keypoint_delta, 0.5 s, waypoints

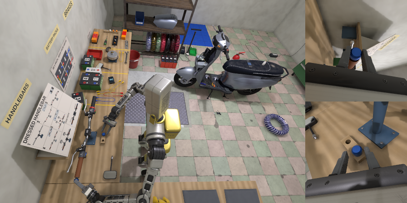R -260 1301 508, -39 57 -72, -88 0 48, 42. L -365 1193 106, -82 -14 55, 17 -98 1, 28. Base. Camera 1353, 10 83 55, 99 -12 0

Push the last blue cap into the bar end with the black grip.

R491513483499501501500501501 L500499502495528501505473501 B500500500
